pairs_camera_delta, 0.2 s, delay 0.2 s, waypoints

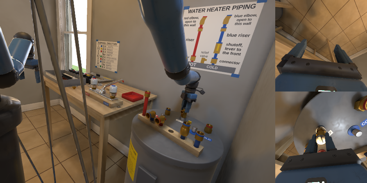R 320 121 842, -13 95 28, 29 31 -91, 29. L -645 -76 752, -18 91 38, -98 -20 1, 94. Camera 387, 13 -95 -28

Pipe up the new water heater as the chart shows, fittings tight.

R: position x=-1 y=+0 z=+0 rotation rx=-3.6 ry=+25.9 rz=+7.7 grip=-12 | L: position x=+0 y=+0 z=+0 rotation rx=+0.0 ry=-0.2 rz=-0.1
